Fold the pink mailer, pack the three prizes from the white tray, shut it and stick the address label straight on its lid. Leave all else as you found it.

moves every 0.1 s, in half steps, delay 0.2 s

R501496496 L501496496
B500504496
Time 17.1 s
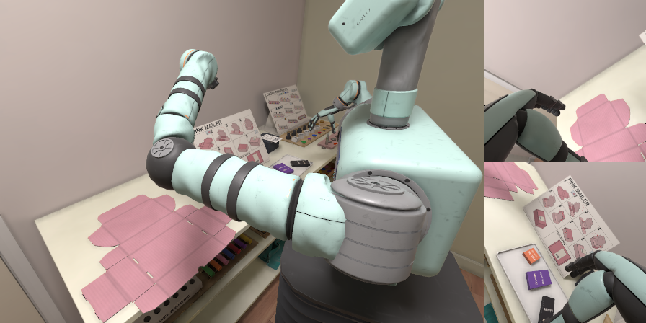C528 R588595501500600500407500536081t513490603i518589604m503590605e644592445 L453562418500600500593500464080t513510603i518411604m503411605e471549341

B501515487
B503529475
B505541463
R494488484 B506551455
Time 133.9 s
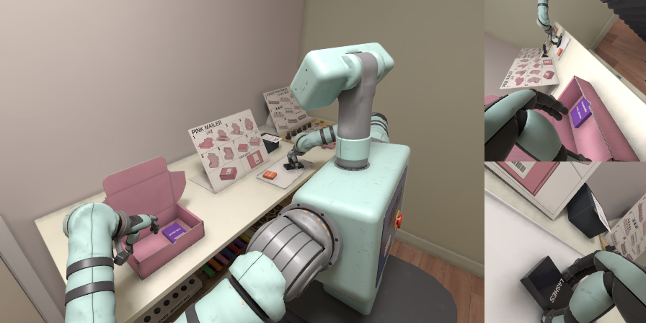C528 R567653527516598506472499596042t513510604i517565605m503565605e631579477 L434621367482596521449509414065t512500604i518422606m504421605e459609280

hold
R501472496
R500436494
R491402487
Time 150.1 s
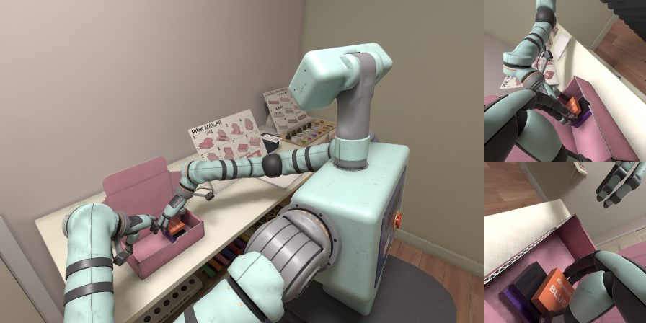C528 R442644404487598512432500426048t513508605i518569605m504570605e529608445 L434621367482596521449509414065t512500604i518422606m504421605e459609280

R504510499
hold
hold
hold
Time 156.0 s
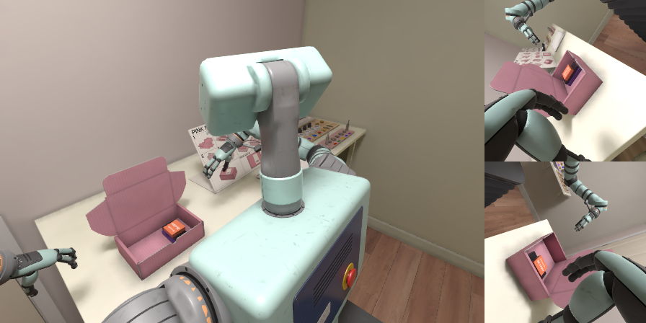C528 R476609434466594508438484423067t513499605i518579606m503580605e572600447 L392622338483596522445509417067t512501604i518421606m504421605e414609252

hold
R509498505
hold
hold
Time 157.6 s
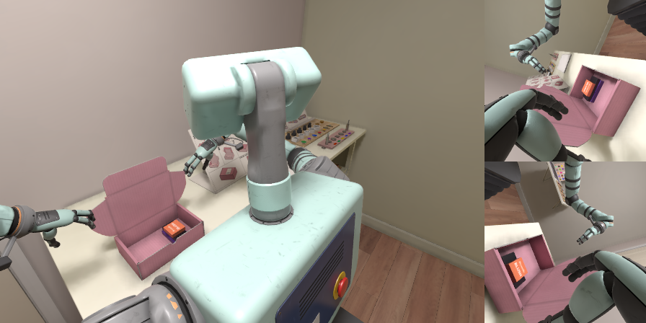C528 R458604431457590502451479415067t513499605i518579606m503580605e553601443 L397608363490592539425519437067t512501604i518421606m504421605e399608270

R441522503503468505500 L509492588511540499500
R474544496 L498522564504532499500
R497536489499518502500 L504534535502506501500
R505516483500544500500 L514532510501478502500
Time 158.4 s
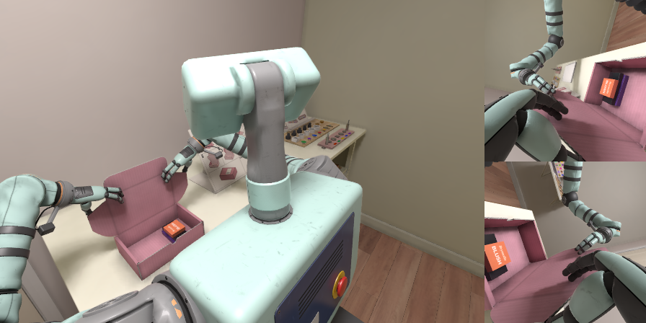C528 R442610428453588507447477419068t511498605i518579606m504580605e537606441 L403610387492588547420523445068t511501604i518421606m504420605e400611296

R492500464500556500500 L536500506501438498500t504499501m498500501e509516498
R485498458500552500500m499501500 L543500517501442498500e510512522
R477496458499538502500t503502500 L544498528502458501500t505499501m498498501
R475494463499520502500 L537496530502476501500m498496500
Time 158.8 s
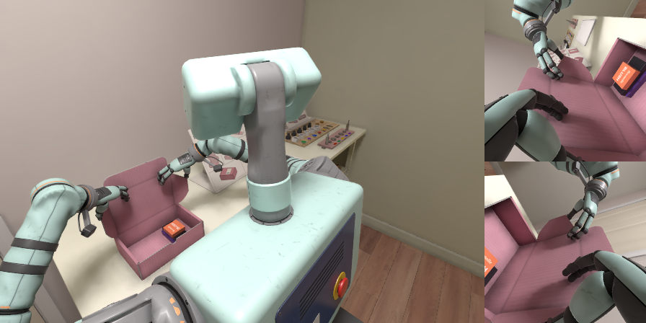C528 R442610422459588525418477447068t511498604i518579606m504578605e541608441 L409610387472588539453523415067t510502604i518421606m504423605e402616291

R500486494498498499500t503503501m499502500 L508486502499498498500t505498500m499496500
R528474525495486496500 L479474471498514493500m499496500
R535452529490490497500 L473452463499512489500t501496501i499502500m500502500
R525440520487498496500t501503500m501500500e512462516 L481440471498502487500t499490501i499506500m501506499
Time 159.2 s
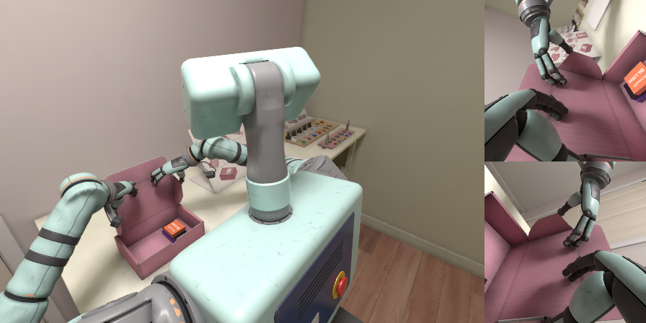C528 R440608419462588528414477455069t513498604i518579606m503580605e536608440 L413608390469588535463523410069t514502605i518421606m503420606e403615296

R514458510t500501500m501499500 L492458485t498500500i500499500m501501500
Rt499499500 L497484495
L498496499m500497500
hold
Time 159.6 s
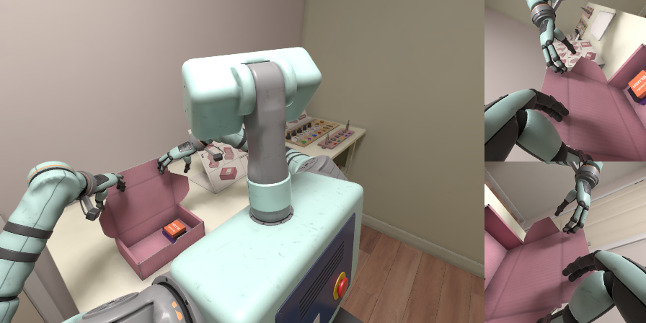C528 R444600422463590521414475455066t514501605i518579606m504580605e540600443 L410600385476590535463525411060t514496605i517424606m503423605e398608292

hold
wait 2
R501496498
hold
hold
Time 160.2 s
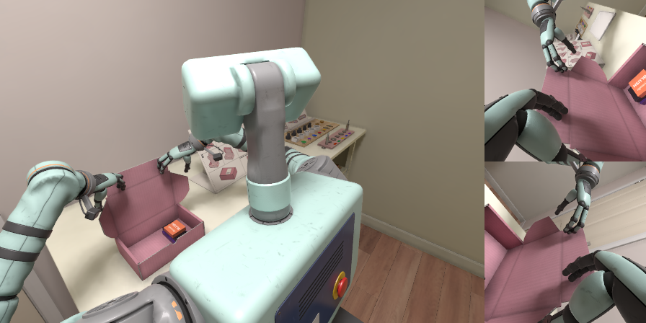C528 R444600422463591521414475455067t513499605i518579606m504579605e540600444 L410599385476591535463524411067t513501605i518420606m503420605e398607292

R501476490496522493500t499501500i500498500m500497500 L481496480500506494500t500504500i500497500m500496500
R501454484490544485500t499507500i500493500m500492500 L458494458500514485500t500509499i500492499m500491500e501506463
R498444479489550482500t500510500i500489500m500488500 L440492442501518482500t500509498i500491498m500491500e502506452
R496446478490552485500t500510500i500489500m500488500 L433492436502520480500e499500454
R491452481488552486500t500509500i500491500m500495500 L442492443501518482500e498496466
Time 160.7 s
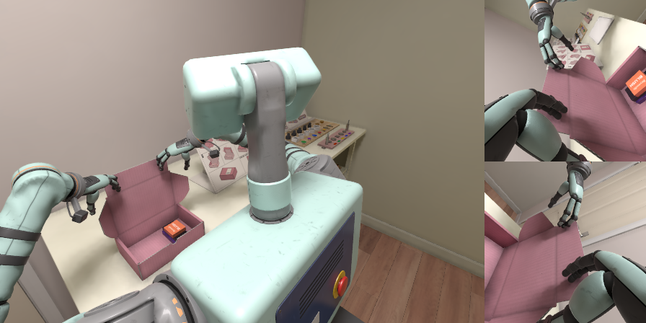C528 R444597422469592522409478465065t513500605i518578606m504578605e537592445 L407599382480591535461525412072t513503605i518418606m503418605e398608287

R484460485484552489500t500503500i500495500m500495500 L458494458500514487500t500501500
R472470488483554493500t500503500 L479496479500508494500
R464478489482554497500t500503500 L495496494
R455484491482552499500t500502500i500497500
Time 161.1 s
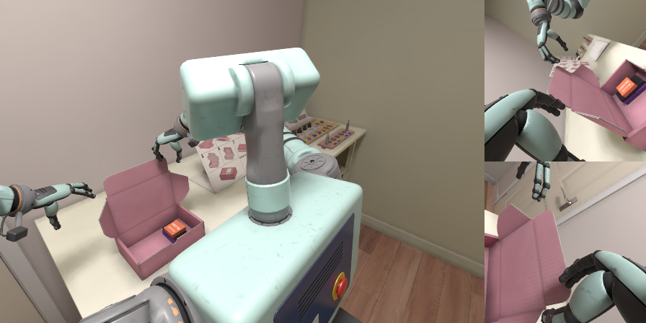C528 R442586417492597521401489510040t513512605i518564606m504566605e526574445 L393598369500592538452533419080t513511603i518410604m503411605e398607279

R450488491481552501500t500510498i500492498m500496499
R450492491480550503500t500502500i500500499m499500500
R454494493482546503500i500503500m500501500
R474494496489528503500
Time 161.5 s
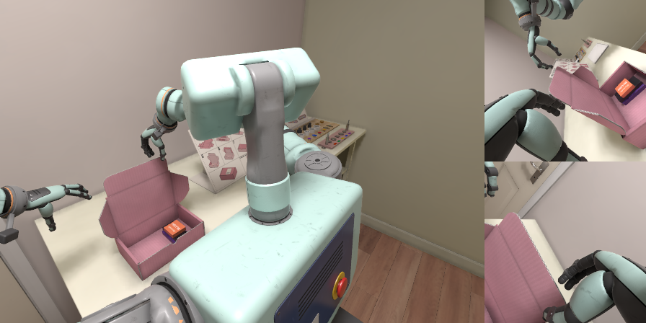C528 R434583415500599511411495545036t513514605i518562606m504563605e513562438 L393598368501592538452534419080t513511603i518410604m503411605e398607278

R494496498
Re496512501
hold
hold
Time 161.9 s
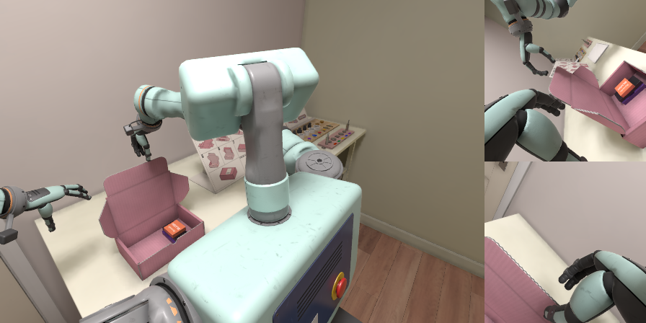C528 R426582413500600500426500567034t513516605i518563605m504563605e506557434 L392598368501592538452534419080t513511603i518410604m503411605e398607278

hold
hold
R502504499t500506499i500496500m500495500
R500512500
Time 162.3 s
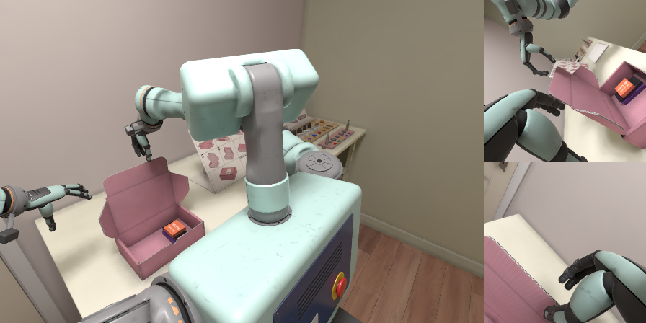C528 R426582414500600500426500567034t513516605i518563605m504563605e506558434 L392598368501592538452534419080t513511603i518410604m503411605e397607279

R500516500t500506500i500495500m500495500
R500516500i500496500m500495500
R502514499t500503500i500496500m500495500
R504510499t500504500i500495500m500495500
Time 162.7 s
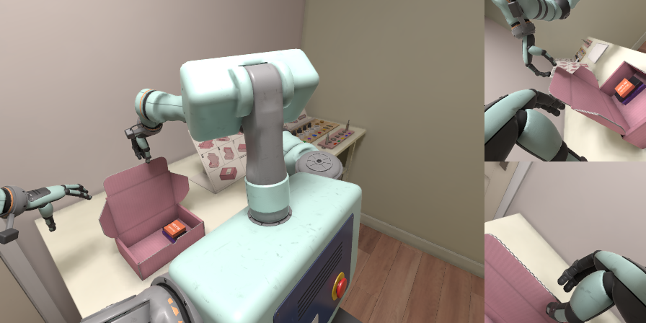C528 R425585414500600500426500567025t513521604i518559605m504558605e506560434 L392598368501592538452534419080t513511603i518410604m503411605e397607279

R504508499t500504500i500495500m500495500
R502508501t500504500i500495500m500495500
R502510501t500504500i500495500m500495500
R502510499t500505500i500495500m500495500
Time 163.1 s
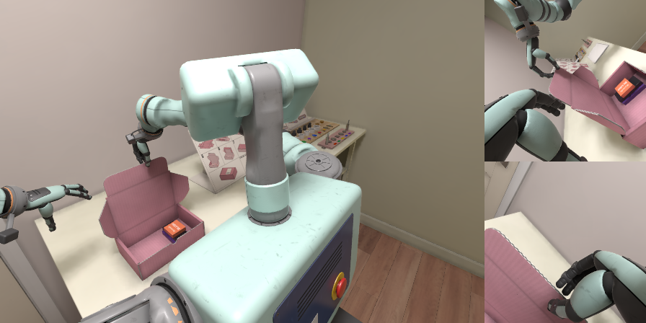C528 R425588413500600500426500567015t513525605i518553605m504552605e506562435 L392598368501592538452534419080t513511603i518410604m503411605e397607279

R504508499t500505500i500495500m500495500
R504508499503500503500t500505500i500495500m500495500
R511506493518500518500t500505500i500495500m500495500
R516506488531500534500t500507498i500496499m500498499
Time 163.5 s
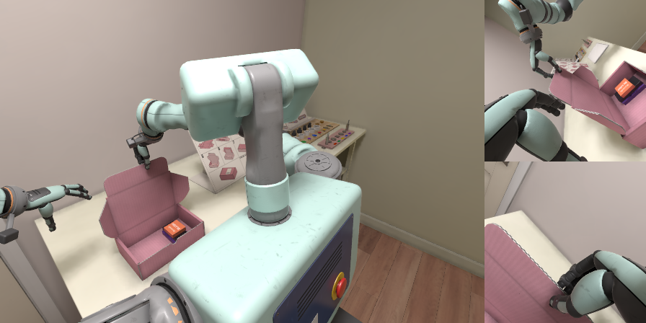C528 R425590414500600500426500567004t513531605i518547605m504546605e506563435 L392598368501592538452534419080t513511603i518410604m503411605e397607279

R521506485537500542500t502521490i499487493m500493495e517532513
R524510482539500543500t505532480i498479487m500489492
R524512482539500543500t505534477i498477485m501486491
R522516482539500543500t505532480
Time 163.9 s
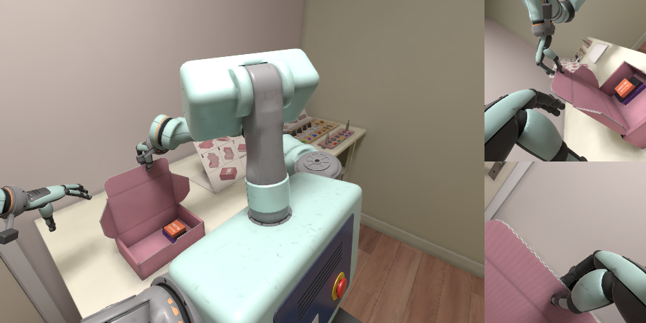C528 R427592412479596520429471564000t513534604i518545605m504545606e509567437 L393598368501592538452534419080t513511603i518410604m503411605e398607279

R522520483539500543500i498476486
R522524483539500543500t505530481i498475485
R519530485539500543500m502484491
R516538488536500540500t506531480i498476486m502486492e502584488
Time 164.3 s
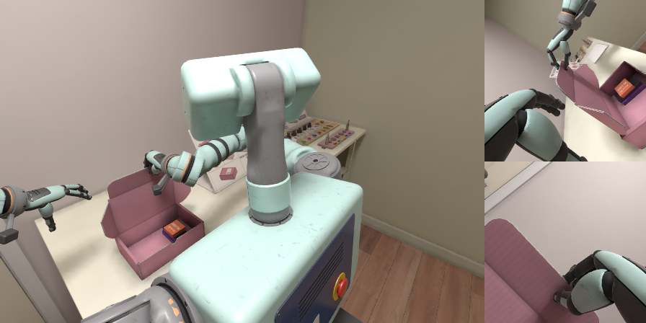C528 R431593409450574546445432549000t513537603i517546605m502546605e509576438 L393598368501592538452534419080t513511603i518410604m503411605e398607279

R514544489522500525500e508580488
R511546493508500509500e509560490
R505532497e506534493
R499514502
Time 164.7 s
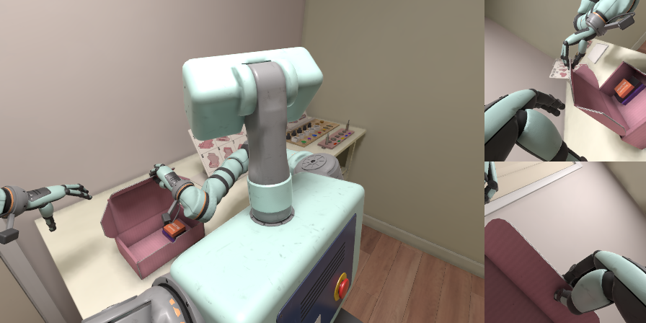C528 R434598405434544560467410530000t513538602i518547605m503547606e510592436 L393598368501592538452534419080t513511603i518410604m503411605e398607279

R499506502
Rt505533478i498477487m501486493
R499508502t503526485i498482491m501490495
R500516500498500499500t501509497i499494498m499496499
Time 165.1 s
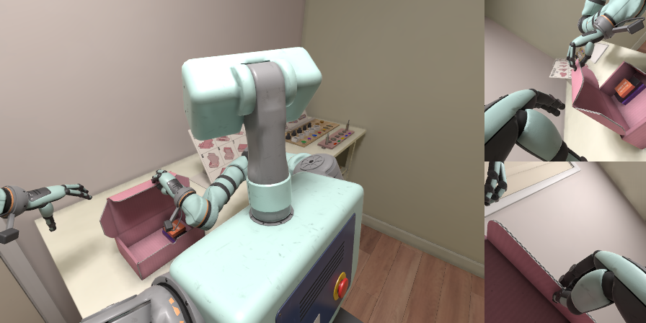C528 R435601405433543561468410529000t513536603i518546605m503546605e510596435 L393598368501592538452534419080t513511603i518410604m503411605e398607279

R503526497t500499500i500501500m497500500
R502530499t500499500m499501500e508526494
R502530501t500499499i500501499m500500499e510528495
R501526502t500500499i500500499m500499498
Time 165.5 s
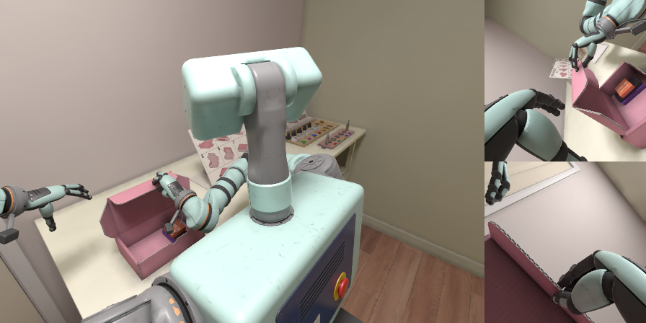C528 R435604404433542561469409529001t513534604i518547605m503549606e511598435 L393598368501592538452534419080t513511603i518410604m503411605e398607279

R501518502497500497500t500496499i500503499m500501498
R504496501491500489500t500489499i500509499m500506498
R504474499483500480500t500481500i499516499m501511498
R499456502476502474500t500480501i499522499m501517499e494484505
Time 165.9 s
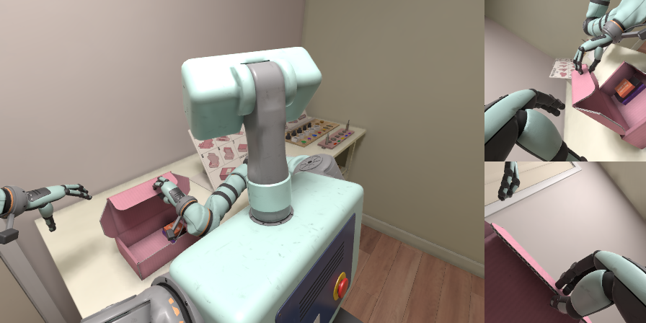C528 R435609404433543560468410529012t513529604i518552605m503555606e512603434 L393598368501592538452534419080t513511603i518410604m503411605e398607279

R496448507472502469500t500482501i499526498m501522498e489478503 L503500503499500496500
R490450512472500469500t500484500i500518499m501522498 L502518528494500479500
R487460517476496474500t500483499i500510501m500516500 L504538557487498461500
R501482525486476490500t500486498i500504501m500509501 L515550577485498454500
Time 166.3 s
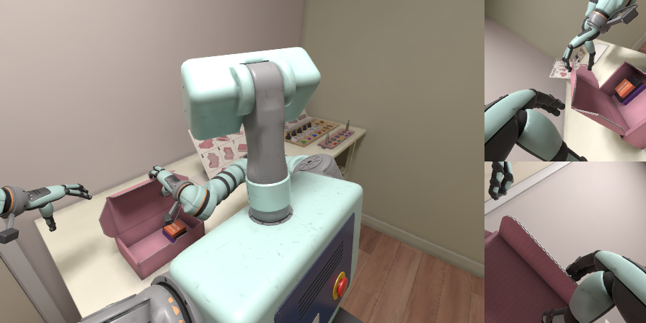C528 R435602405444564552452424544054t513509605i517576604m504574604e511600434 L393598369502593538452534419080t513511603i518410604m503411605e398607279

R522496532494454507500t500491499i501503500m499503502 L529552584485498458500
R534502533498444512500 L549538573493498475500
R535502529500442513500 L559522553498498493500
R532502526500442515500 L540510527
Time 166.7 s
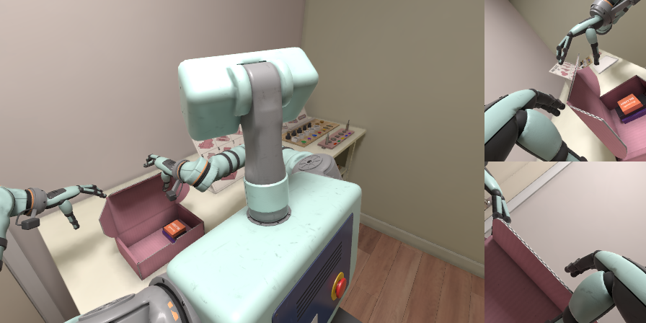C528 R434598409443575534438434542081t512491603i517587605m504590605e522589442 L396609383531591528464539415080t513511603i518410604m503411605e399609293

R529504529500442515500
R526506531500442513500
R524508530500440513500
R526510531500440513500
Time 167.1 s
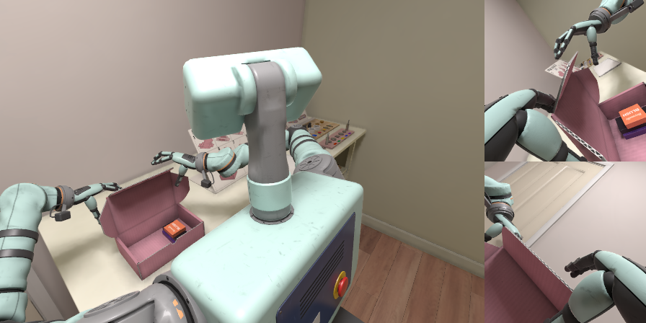C528 R440598415427568506433427514081t513490603i518588605m503590605e552581447 L404612391534590527466539414080t513511603i518410604m503411605e401612298

R528514531501442511500
R526514533501444511500
R524512532501444511500
R519510529498444512500
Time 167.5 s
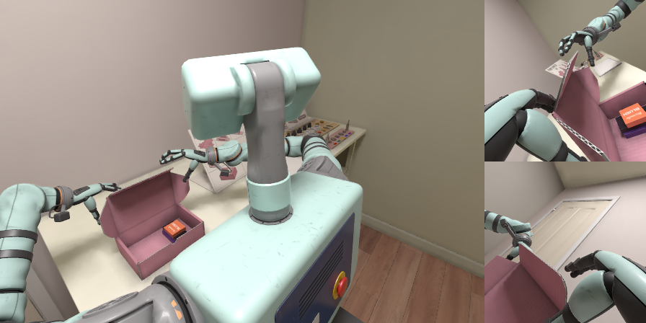C528 R445599421425561473441421485081t513490603i518588605m503590605e564590444 L403613391534590527466539414080t513510603i518410604m503411605e401612298

R508512523498446512500
R480518513500462506500
R456522500501482502500
R467516492
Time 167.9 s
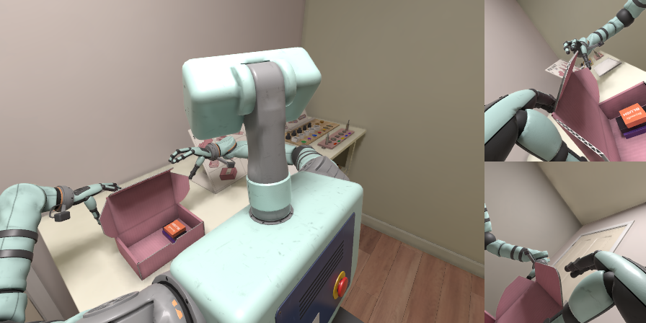C528 R450602427437554444459416464081t513490603i518588605m503590605e555600444 L404613391534590527466539414080t513510603i518410604m503411605e401612298

hold
hold
hold
R499500489504502493500 L511498499501496498500
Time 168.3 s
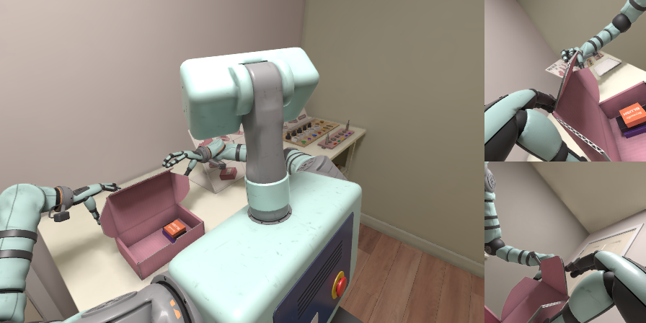C528 R443605427441553439463416461081t513490603i518588605m503590605e545601443 L403613391534590527466539414080t513510603i518410604m503411605e401612298

R494500477507504483500 L521500500502490494500
R494500471510506482500 L526498497502490492500
R496500470511506484500 L526498497502490494500
R500500471509504490500 L523498499504492495500
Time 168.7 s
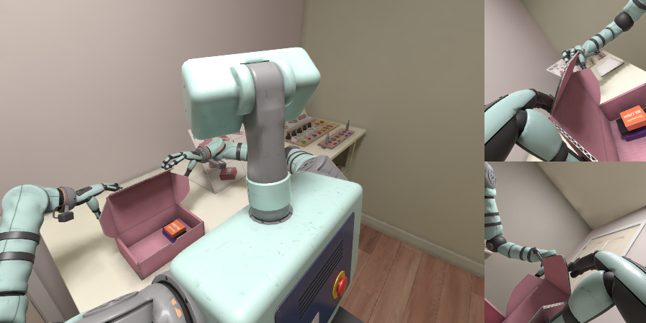C528 R443606425444559441458419459081t512489603i518588605m503590605e546599444 L406613391534589529470540413080t513511603i518410604m503411605e402614296

R502500471509504498500 L523500499506496495500
R502502471508502502500t501502501i500501500 L521500498506498495500t501498501
R504504472509500505500 L521500498506498495500
R510508467516498511500 L525502495511502499500t502496501e519528499
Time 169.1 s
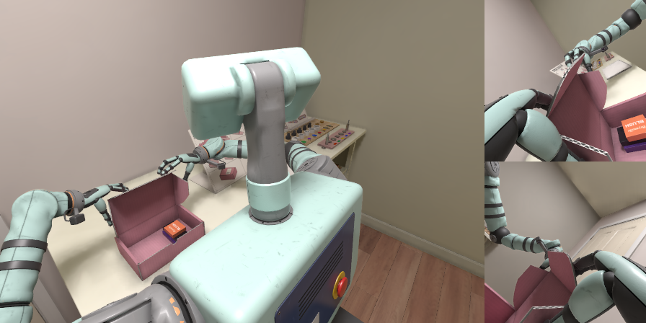C528 R443607420447566447451425456081t512488603i518589604m503590605e548596445 L410613391536587533476542413080t512512603i518410604m503411605e404617294

R519512464520496518500t500504501 L527506487514508502500
R524516468520494523500 L526508483515510505500t503495502
R525520472520494523500t500505502i500499501 L522510482515512505500
R524520474520492523500 L520510481515512505500t503494502
